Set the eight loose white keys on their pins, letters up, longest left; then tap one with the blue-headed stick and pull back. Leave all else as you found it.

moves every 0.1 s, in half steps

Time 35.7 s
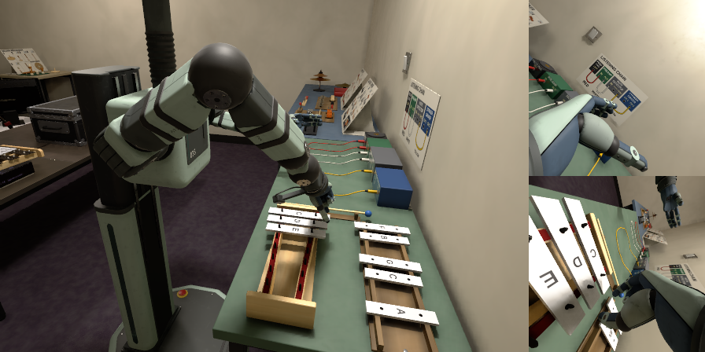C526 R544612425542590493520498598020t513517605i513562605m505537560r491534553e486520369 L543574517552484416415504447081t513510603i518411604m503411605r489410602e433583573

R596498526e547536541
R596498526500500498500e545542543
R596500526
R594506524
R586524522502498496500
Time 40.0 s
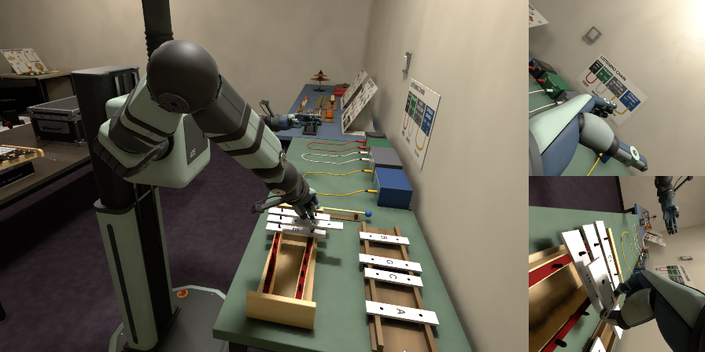C526 R530611413545589493520498598015t513521605i513560605m506537555r491535549e474518356 L543574517552484416415504447081t513510603i518411604m503411605r489410602e433583573

R424512471500500502500
R451516483
R478512493
hold
hold
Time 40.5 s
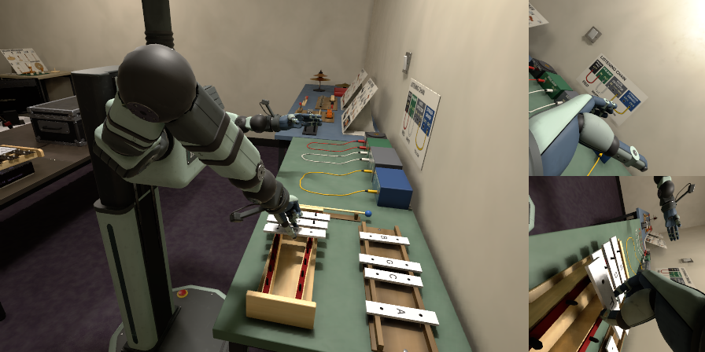C526 R521614411545589493520497598015t513521605i513560605m506537555r491535549e468520350 L543574517552484416415504447081t513510603i518411604m503411605r489410602e433583573

hold
R498498498
R498500498
R498504498502500502500
R498506498
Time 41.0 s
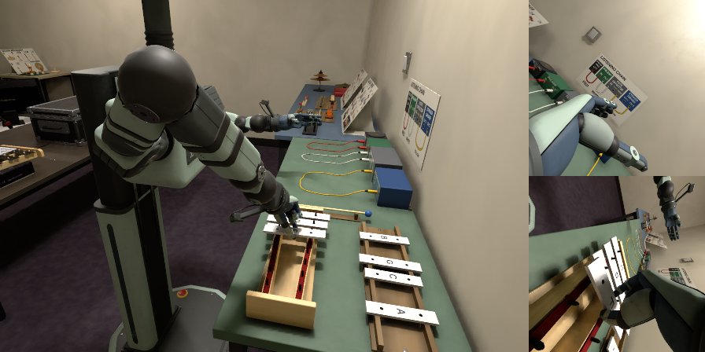C526 R521614410544590494520497598015t513521605i513560605m506537555r491535549e468520350 L543574517552484416415504447081t513510603i518411604m503411605r489410602e433583573

R498506498502498502500
R496506500
R496508500
R498508500
R498508500
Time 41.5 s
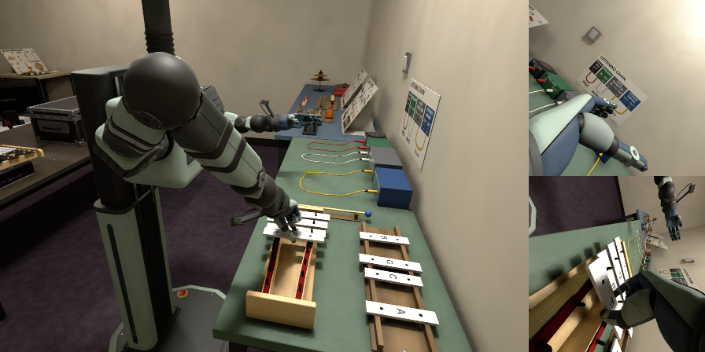C526 R521617410543590495520496598015t513521605i513560605m506537555r491535549e469522350 L543574517552484416415504447081t513510603i518411604m503411605r489410602e433583573

R498510500
R498510500
R498508498
R498508500
R498506500
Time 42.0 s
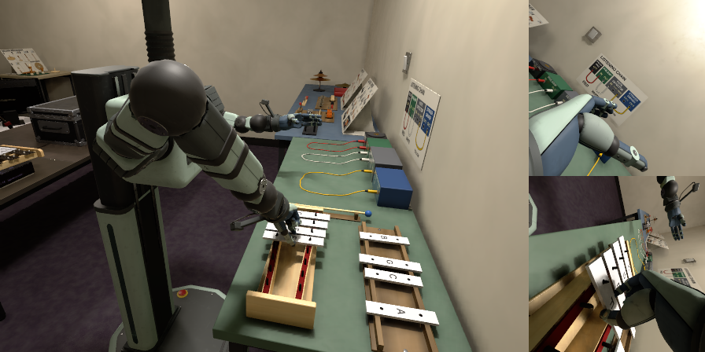C526 R521619410543590495520496598015t513521605i513559605m506537555r491535549e471524349 L543574517552484416415504447081t513510603i518411604m503411605r489410602e433583573

hold
hold
R498498498t500505499i500495499
R498496496t500502500i500498500
R500480496t500499500i500501500
